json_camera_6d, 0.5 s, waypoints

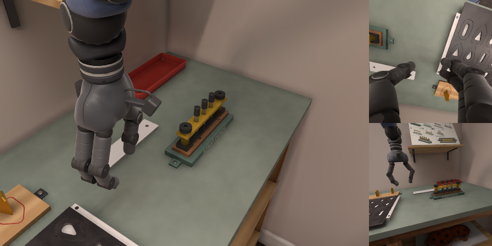R -122 69 548, -4 78 62, -37 56 -74, 59, tips 0 -48 177, 15 33 178, -15 33 178. Base. Camera 1403, 4 -78 -62
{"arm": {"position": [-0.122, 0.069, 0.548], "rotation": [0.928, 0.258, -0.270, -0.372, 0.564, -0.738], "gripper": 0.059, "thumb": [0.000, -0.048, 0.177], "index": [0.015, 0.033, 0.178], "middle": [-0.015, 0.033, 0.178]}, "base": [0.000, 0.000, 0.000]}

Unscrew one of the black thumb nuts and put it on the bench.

{"arm": {"position": [-0.071, 0.026, 0.593], "rotation": [0.979, 0.152, -0.137, -0.202, 0.599, -0.775], "gripper": 0.034, "thumb": [0.000, -0.030, 0.175], "index": [0.015, 0.022, 0.176], "middle": [-0.015, 0.022, 0.176]}, "base": [0.000, 0.000, 0.000]}
